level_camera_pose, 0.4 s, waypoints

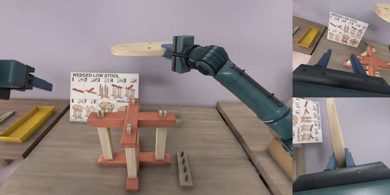R 71 122 547, -48 7 88, -4 -100 6, 22. L -291 165 328, -2 63 77, 100 0 2, 60. Base. Camera 579, 0 51 86, 100 0 0
R518530387452507588496400506022 L427541332498563577600500502060 B500500500

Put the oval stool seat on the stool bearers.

R518530386452503588499400502000 L428541332498563578600501502060 B475462499
